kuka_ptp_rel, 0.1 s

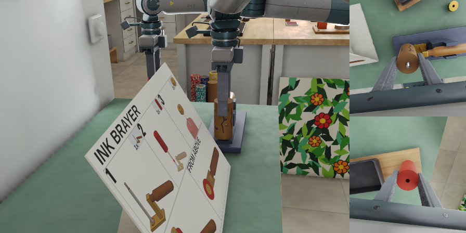R joints 95 15 -91 45 -87 93 -146, 803 -176 97, 0 0 -100, -7 -100 0, 47. L joints 120 19 -120 105 115 -66 69, 564 59 114, 0 0 -100, -7 -100 0, 49. Torso joints 608. Base. Camera 524 951 481, 17 -90 -40, -98 -17 -4

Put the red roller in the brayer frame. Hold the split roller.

R: PTP_REL {A1 1.13, A2 -0.31, A3 0.29, A4 -0.31, A5 0.39, A6 1.18, A7 0.07}
R: GRIP(36.9)
L: PTP_REL {A1 0.86, A2 0.23, A3 1.02, A4 -0.86, A5 1.48, A6 -1.72, A7 -0.95}
L: GRIP(39.3)
